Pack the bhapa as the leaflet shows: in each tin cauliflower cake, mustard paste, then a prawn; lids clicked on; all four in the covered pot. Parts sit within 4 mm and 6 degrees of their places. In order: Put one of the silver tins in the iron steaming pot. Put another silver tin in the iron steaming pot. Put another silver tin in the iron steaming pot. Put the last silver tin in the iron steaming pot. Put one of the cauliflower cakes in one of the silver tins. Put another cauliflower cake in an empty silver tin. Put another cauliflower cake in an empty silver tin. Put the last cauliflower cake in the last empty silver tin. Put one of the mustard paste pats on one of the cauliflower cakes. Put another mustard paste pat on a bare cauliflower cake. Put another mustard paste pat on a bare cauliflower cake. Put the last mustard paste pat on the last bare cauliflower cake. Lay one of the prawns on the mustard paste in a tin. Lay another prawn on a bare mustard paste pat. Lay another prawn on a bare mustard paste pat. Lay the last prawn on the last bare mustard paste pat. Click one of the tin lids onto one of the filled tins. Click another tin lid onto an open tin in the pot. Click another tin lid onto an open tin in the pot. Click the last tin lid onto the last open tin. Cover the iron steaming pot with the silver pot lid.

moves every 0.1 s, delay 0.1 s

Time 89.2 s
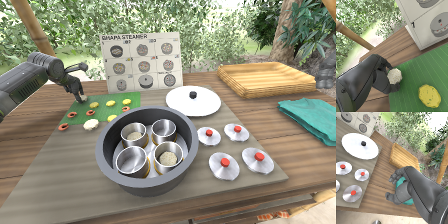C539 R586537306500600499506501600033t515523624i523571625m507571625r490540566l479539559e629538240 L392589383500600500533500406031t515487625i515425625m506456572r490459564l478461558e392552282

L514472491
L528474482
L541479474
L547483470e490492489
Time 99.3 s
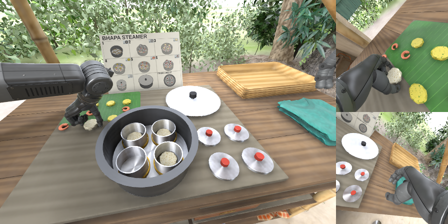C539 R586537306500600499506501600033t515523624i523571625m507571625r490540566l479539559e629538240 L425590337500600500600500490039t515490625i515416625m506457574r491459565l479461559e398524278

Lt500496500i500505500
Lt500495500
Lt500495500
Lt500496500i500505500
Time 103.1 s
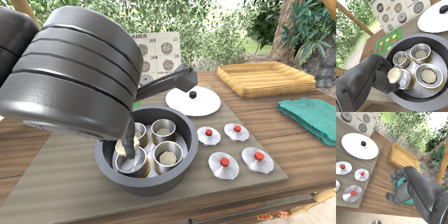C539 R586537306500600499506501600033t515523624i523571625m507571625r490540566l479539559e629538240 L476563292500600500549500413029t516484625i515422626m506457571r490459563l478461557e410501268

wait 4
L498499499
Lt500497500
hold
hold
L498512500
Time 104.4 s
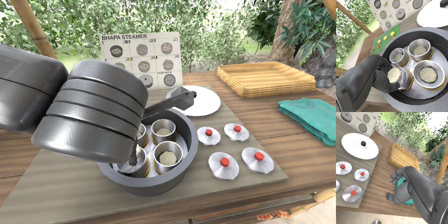C539 R586537306500600499506501600033t515523624i523571625m507571625r490540566l479539559e629538240 L476571292500600499549500413029t516483625i515422626m506457571r490459563l478461557e411503271

hold
hold
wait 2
Lt500499500i500501500
Lt500501500i500500501
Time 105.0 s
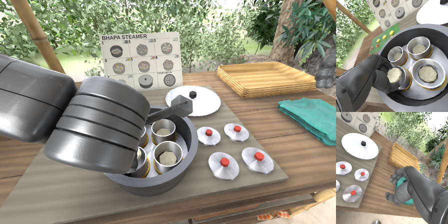C539 R586537306500600499506501600033t515523624i523571625m507571625r490540566l479539559e629538240 L475573292500600499549500413029t516483625i515422626m506457571r490459563l478461557e412504272

Li500499500
Lt500502500i500498500
Lt500503500i500497499
Lt500503500i500497500
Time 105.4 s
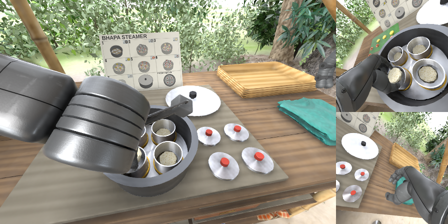C539 R586537306500600499506501600033t515523624i523571625m507571625r490540566l479539559e629538240 L475573292500600500549500413032t516485625i515419626m506457571r490459563l478461557e412504272

Lt500505500i500497500m500500501r500500501l500500501
Lm500500502r500500502l500500502
Lm500500503
Lr500500502
hold
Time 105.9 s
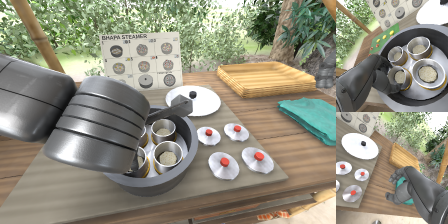C539 R586537306500600499506501600033t515523624i523571625m507571625r490540566l479539559e629538240 L475573292500600500549500413038t515490625i515416626m506457574r490459565l478461559e412504272

hold
L499497499t500499500i500501500
L498496498t499496500i500503500
hold
Lt500497500i500504500
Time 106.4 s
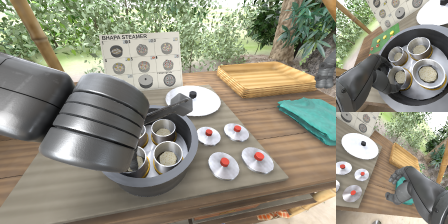C539 R586537306500600499506501600033t515523624i523571625m507571625r490540566l479539559e629538240 L475573292500600500549500413035t515488625i515418626m506457574r490459566l478461559e412504272

L499499499t500497500i500505500
Lt500497500i500505500
Lt500497500i500506500
Lt500496500i500507500
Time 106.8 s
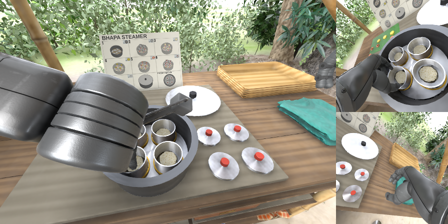C539 R586537306500600499506501600033t515523624i523571625m507571625r490540566l479539559e629538240 L475573292500600499549500413028t515484625i515425626m506457574r490459566l478461559e411504272

Lt500495500i500507500
Lt500495499i500507499
Lt500494499i500507499
Lt500495500i500506500
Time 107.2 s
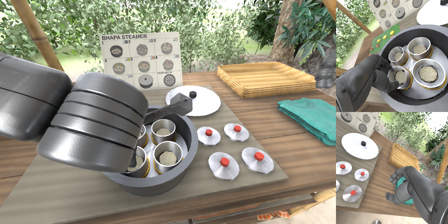C539 R586537306500600499506501600033t515523624i523571625m507571625r490540566l479539559e629538240 L475572292500600500549500413019t515478624i515433625m506457574r490459566l478461559e411504272

Li500504500
Lt500496500i500505500
Lt500495500i501505500
Lt500495500i501505500
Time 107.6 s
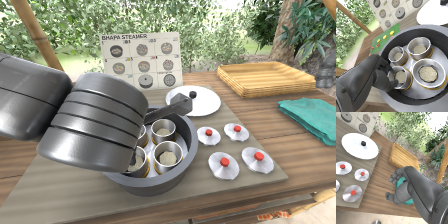C539 R586537306500600499506501600033t515523624i523571625m507571625r490540566l479539559e629538240 L475573292500600500549500413010t515473624i515439625m506457574r490459566l478461559e411504272

Lt500495500i501505500
Lt500495500i500505500
Lt500495500i500505500
Lt499495500i500505500
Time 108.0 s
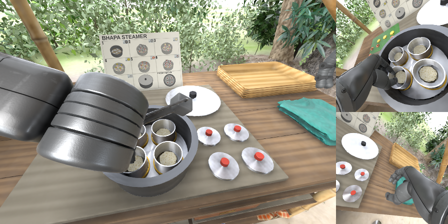C539 R586537306500600499506501600033t515523624i523571625m507571625r490540566l479539559e629538240 L475573292500600500549500413001t515467625i516445626m506457574r490459566l478461559e411504272

Lt500495500
Lt500495500
Lt500495500
Lt500496500i500501500
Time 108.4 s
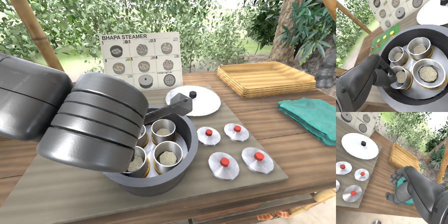C539 R586537306500600499506501600033t515523624i523571625m507571625r490540566l479539559e629538240 L475573292500600500549500413000t515462625i517450625m506457574r490459566l478461559e411504272

Lt500495498i500504499m500500499r500500499l501500499
Lt501495498i501505499m500500498r500500498
Lm500500497r500500497l501499498
Lm500500497r500500497l500500498
L499500500m500500497r500500497l500500498
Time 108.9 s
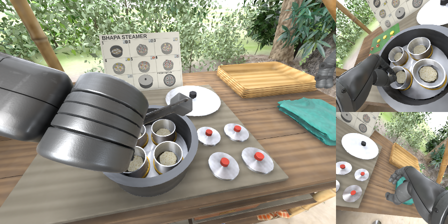C539 R586537306500600499506501600033t515523624i523571625m507571625r490540566l479539559e629538240 L475573292500600500549500413000t515461625i517449625m506456572r490459564l479460557e411504272

L500507500l500500498
L501516501m500500498e506502506
L501519501l500499499
L500517502501500500500r499499499
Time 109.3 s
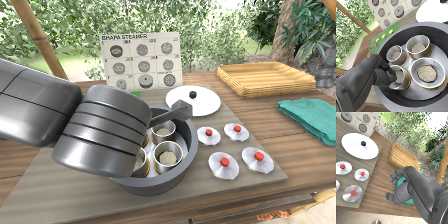C539 R586537306500600499506501600033t515523624i523571625m507571625r490540566l479539559e629538240 L476577292500600499549500413000t515461625i517449625m506456569r490459561l479460555e413504273

L500512500i500504499
L499508499
L498503497t500496498
L496501496t500495498i501506498
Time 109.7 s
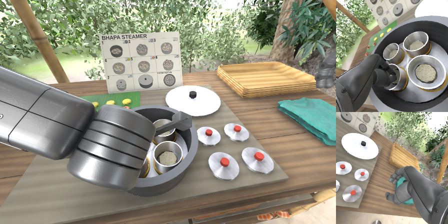C539 R586537306500600499506501600033t515523624i523571625m507571625r490540566l479539559e629538240 L476581293500600500549500413000t515460624i517449626m506456568r490459561l478460555e415506276

L495501495t500496498i501505498m500500499r500500499l500500499
L495500495t501493497i502508497
L497498496t501489496i502511495m500499498r500499498l501500498
L498495497i502511496m500500497r500499498l501499498
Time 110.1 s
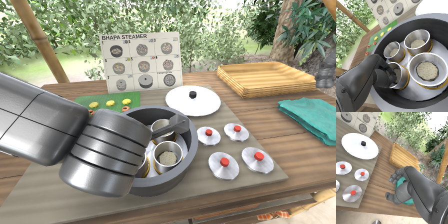C539 R586537306500600499506501600033t515523624i523571625m507571625r490540566l479539559e629538240 L475581291500600500549500413000t515460624i517450625m506456567r490459559l479459554e413506275

L500488499t501488497i501511496m500500497r500499498l500499498
L500481501m500499497r500499498
L500476502r500499498l500500499
L498476500
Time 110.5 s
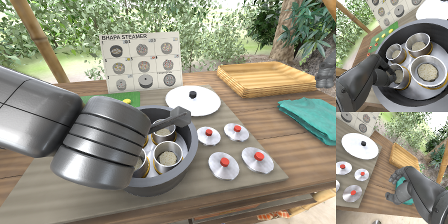C539 R586537306500600499506501600033t515523624i523571625m507571625r490540566l479539559e629538240 L475575292500600500549500413000t514460624i517450625m506455563r490457557l478458552e412504273

L491483495
L483492490t501493497i501507497m500500499r500499498l500499499
L485498491t501497499i501503499m500500501r499500500l500500501
Lm500501503r500501502
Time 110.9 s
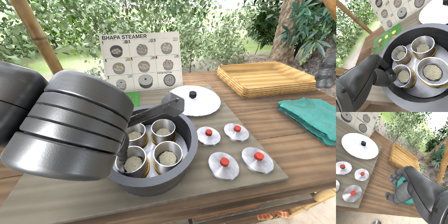C539 R586537306500600499506501600033t515523624i523571625m507571625r490540566l479539559e629538240 L471571290500600500549500413000t514460624i517450625m506455563r490457555l478458551e408504269

Lt501497499i501503499m500501504r500501503l501501503
Lr500501503l501501502
L499499499m500500502l501501502
hold
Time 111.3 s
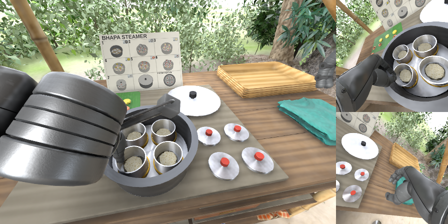C539 R586537306500600499506501600033t515523624i523571625m507571625r490540566l479539559e629538240 L471571289500600500549500413000t515460624i517449625m506456567r490458559l479459554e406504269

Lr500500501
hold
hold
L499489499
L499478500m500500501e495493490
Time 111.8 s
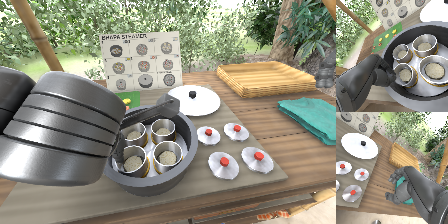C539 R586537306500600499506501600033t515523624i523571625m507571625r490540566l479539559e629538240 L471571289500600500549500413000t515460624i517449625m506456567r490458560l479460554e406504269

L497469506e492494488
L495470514t500497499e491498491
L493479525e491505498
L491488531e492508503
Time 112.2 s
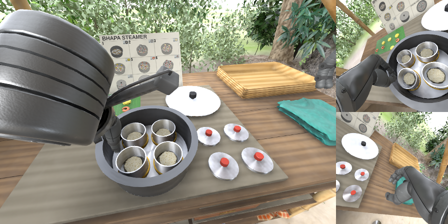C539 R586537306500600499506501600033t515523624i523571625m507571625r490540566l479539559e629538241 L470560293500600500549500413000t515460624i517449625m506456568r490458560l479460554e403503265

L492495528e494508505
L494496520
L496498510
L498498503
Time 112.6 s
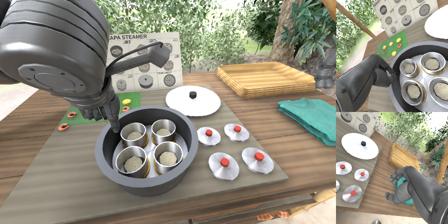C539 R586537306500600499506501600033t515523624i523571625m507571625r490540566l479539559e629538240 L467558304500600500549500413000t514460624i517449625m506456568r490458560l479460554e402505266

hold
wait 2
Lt501498498i501502499
Lt500503500i499494501
Lt500517503i498475504m500501502r500501501l500500501
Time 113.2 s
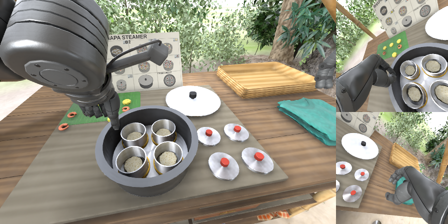C539 R586537306500600499506501600033t515523624i523571625m507571625r490540566l479539559e629538240 L467558304500600500549500413000t515461623i518449625m506456568r490458560l479460554e402506266

Lt500536503i498463502m500501504r500501503l500500502
Lt500543499i499457497m500500505r500502503l501501503
Lt501532497i500472496m500500502r500501503l501502503
Lt500519496i500483495m500500502r500500502l500501503
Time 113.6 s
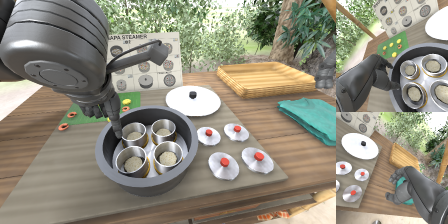C539 R586537306500600499506501600033t515523624i523571625m507571625r490540566l479539559e629538240 L467558304500600500549500413045t515494627i515411628m506457572r490460563l479460557e402506266

Lr500500502
Lt500503499
L498500501500501500500t500498501i499502501r500500501
L493503511500503500500t500492502i499507501
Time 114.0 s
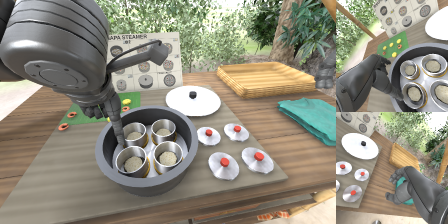C539 R586537306500600499506501600033t515523624i523571625m507571625r490540566l479539559e629538240 L467558304500600500549500413070t515512623i515398625m506457574r490460566l479461559e402506266

L486506524500504499500t500489501i500512500
L478509538500506499500t500487500i500511496
L474511546500507500500i500510491e481523504
L471513550501508500500i501510484e482523503
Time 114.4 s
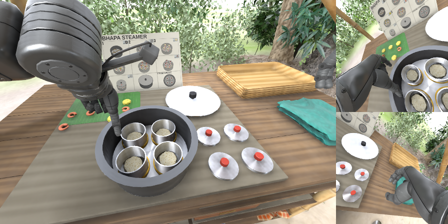C539 R586537307500600499506501600033t515523624i523571625m507571625r490540566l479539559e629538240 L461561315500600500543500410048t515498626i515412623m506457574r490460566l479461560e395513268

L472513551501509500500t500499497i501509487e485522503
L472513551501509500500t500494492i500503492e487522504
L472515551501509500500t501489484i500502498e491521506
L472517551501509500500t501490485i500501499e493520507
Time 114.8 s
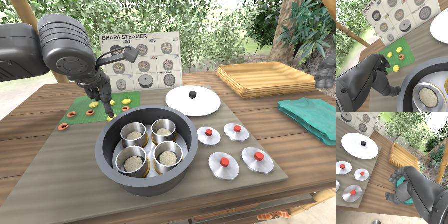C539 R586537306500600499506501600033t515523624i523571625m507571625r490540566l479539559e629538240 L452565333500600499533499406039t515494622i516422608m506457574r490460566l479461560e391519269

L472518550501510500500t500496498i500502499e496520509
L473519549501510500500t499499504i501505499m500500498r500499498l500499498e499520511
L474520549501510500500t500498497i500500501m500499500r500499500l501500500e504518514
L474521549501510500500t500499497i500501500e506517514
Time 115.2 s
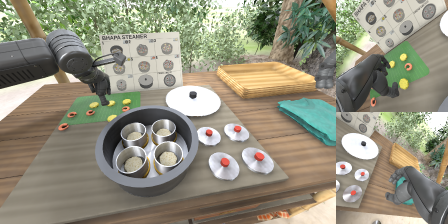C539 R586537306500600499506501600033t515523624i523571625m507571625r490540566l479539559e629538240 L440574356500600499519499402028t515484613i517426607m506457573r490460565l478461559e390529274

L476520545501509500500t500502497i500498500m500500501r500500501l500500501
L482520532502507499500
L491520518502504499500t501499497
L497513506
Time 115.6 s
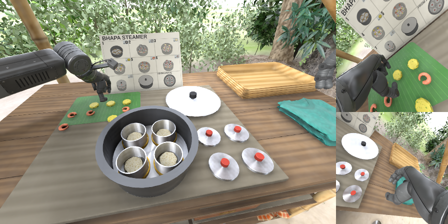C539 R586537306500600499506501600033t515523624i523571625m507571625r490540566l479539559e629538240 L432582371500600499508499400029t516485609i516424607m506456574r490459566l479461560e393534278

hold
hold
L500498499500500500500t499500500
L500499500
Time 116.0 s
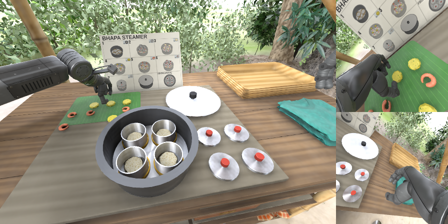C539 R586537306500600499506501600033t515523624i523571625m507571625r490540566l479539559e629538240 L431586373501600500507500400027t517482606i516424607m506456574r490459566l478461560e392536279

hold
hold
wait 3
L500498499
hold
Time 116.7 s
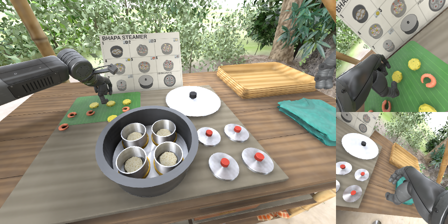C539 R586537306500600499506501600033t515523624i523571625m507571625r490540566l479539559e629538240 L431586373501600500507500400027t516482606i516424607m506456574r490459566l478461560e393536279

L501498499
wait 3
L500510499t500502500i499498500
L500521499
L500525499
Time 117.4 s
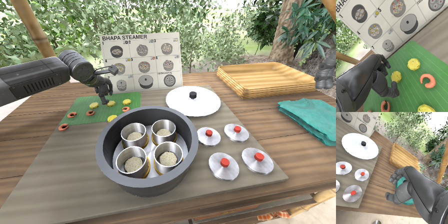C539 R586537306500600499506501600033t515523624i523571625m507571625r490540566l479539559e629538240 L432588373500600500507500400028t516483607i516423607m506456574r490459566l478461560e393537280

L499518499
L500509498e501502502
L499503498e501497500
L500501499500500501500e502499501
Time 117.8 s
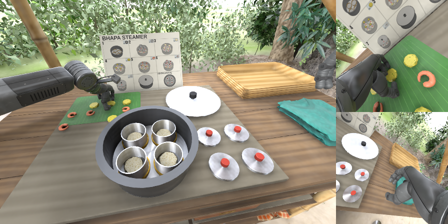C539 R586537306500600499506501600033t515523624i523571625m507571625r490540566l479539559e629538240 L432594373501600500507500400029t516484607i516422607m506456574r490459566l478461560e392540280

Lt500501500e501502501
hold
hold
Lt501495500i501505501
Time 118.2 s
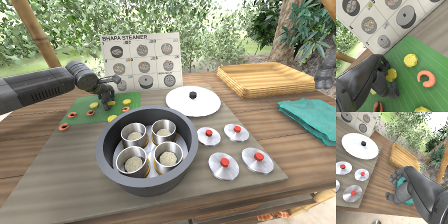C539 R586537306500600499506501600033t515523624i523571625m507571625r490540566l479539559e629538240 L432594373500600500507500400029t516484607i516422607m506456574r490459566l478461560e393539281

Li501505500
Li501505500
Lt500497500i500505500
L499500498i500505501
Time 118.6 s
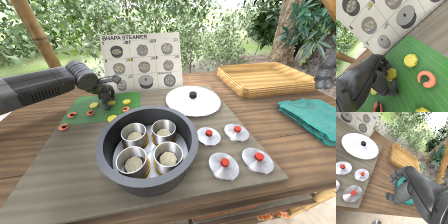C539 R586537306500600499506501600033t515523624i523571625m507571625r490540566l479539559e629538240 L432594373500600500507500400023t516479607i517426607m506456574r490459566l478461560e393539280

Lt500502500i500501500
Lt500500499i500501499m500500498r500500499l500500499
Lm500500497r500500497l500500497
Lt500498500i500502500m500500497
Lt500498500m500500497r500500497l501499497
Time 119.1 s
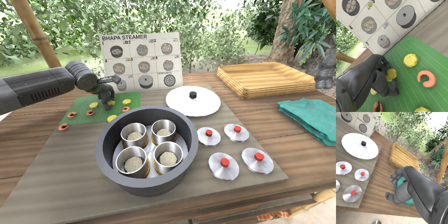C539 R586537306500600499506501600033t515523624i523571625m507571625r490540566l479539559e629538240 L432594373500600500507500400022t516479606i517428607m506456572r490459564l478461558e392539280

Li500503500m500500497
Lr500499498
hold
L500499499t500498500
L500494499
L500487498
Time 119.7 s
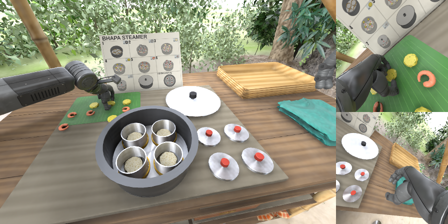C539 R586537306500600499506501600033t515523624i523571625m507571625r490540566l479539559e629538240 L432594373500600500507500400021t516479606i517428607m506456568r490459561l479460555e392539280

L503477495500501500500
L508471490500502500500
Re500500500 L518469479500504500500e497484492
L526470469500505500500e495482488
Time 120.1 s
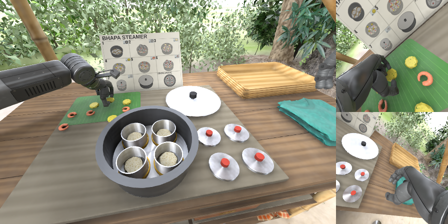C539 R586537306500600499506501600033t515523624i523571625m507571625r490540566l479539559e629538240 L434586370500600500505500400021t516479607i517429607m506456568r490459561l479460555e392535278

L532471462500505500500
L533473461500505500500
L534473461500506499500
L534475461499506499500
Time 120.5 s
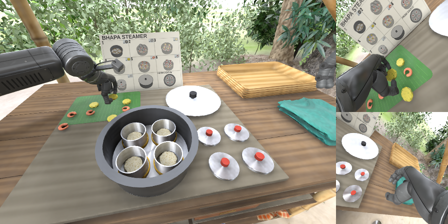C539 R586537306500600499506501600033t515523624i523571625m507571625r490540566l479539559e629538240 L445576358500600501499501400021t516479607i517429607m506456568r490459561l479460555e390530274

L535479459499506500500e503484494
L536485458499505500500e505483495
L537492456500505500500
L537497456500505500500t501497499i500502500
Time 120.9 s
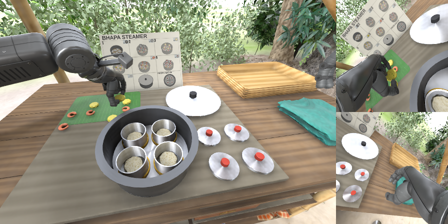C539 R586537306500600499506501600033t515523624i523571625m507571625r490540566l479539559e629538240 L458568342500600500491500400020t516478607i517429607m506456568r490459561l479460555e391524272

L537499456499506500500
L537499457499506500500
L537499457499505500500i500503499e517484504
L537499456500505499500e520482504
